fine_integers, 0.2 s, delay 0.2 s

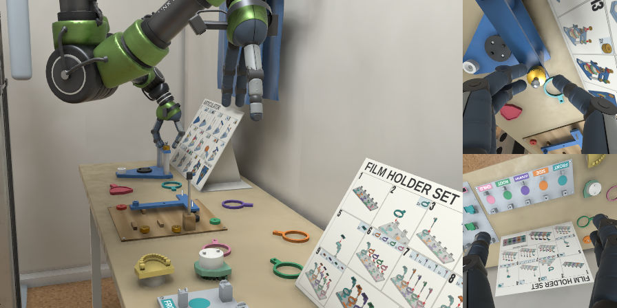R 301 -469 393, 0 1 -100, 14 99 0, 126, tips 0 -75 146, 12 74 147, -12 74 147. L 428 555 123, -3 0 -100, 82 -57 -3, 32, tips 0 25 145, 12 -24 146, -12 -24 146. Base. Camera 17 -1170 481, 35 91 -22, 94 -35 3
30129,-46932,39264,-2219,-31289,-82,12610,0,-7488,14557,1151,7366,14673,-1152,7367,14672,42756,55539,12293,-27649,-14537,441,3236,0,2516,14531,1151,-2417,14631,-1152,-2443,14645,0,0,0

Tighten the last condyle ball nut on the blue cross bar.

30136,-46968,39246,-2220,-31295,-99,12610,0,-7483,14560,1151,7360,14675,-1152,7360,14675,42680,55878,12201,-18462,-25229,320,3237,0,2542,14537,1152,-2358,14621,-1152,-2421,14649,-4,-9,-2
